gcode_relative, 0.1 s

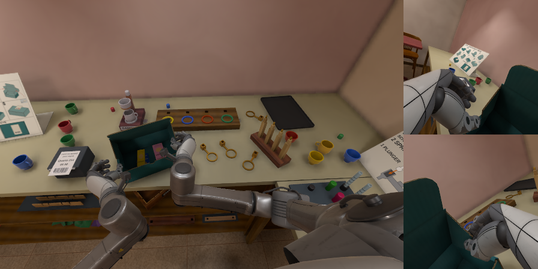R 640 -114 118, 83 32 -45, 41 -91 11, 0, tips 19 51 131, 25 67 135, 7 64 134, -11 63 132. L 582 121 140, 82 -32 -48, -43 -89 -15, 25, tips 15 -31 134, 25 -75 135, 7 -71 136, -11 -70 131. Base. Head -22 46. Camera 128 -31 674, 64 -26 -72, -37 -93 0

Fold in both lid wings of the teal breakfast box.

T2 G91 G1 X-4.2 Y6.4 Z13.4 A5.9 B1.4 C-3.4 S24.3
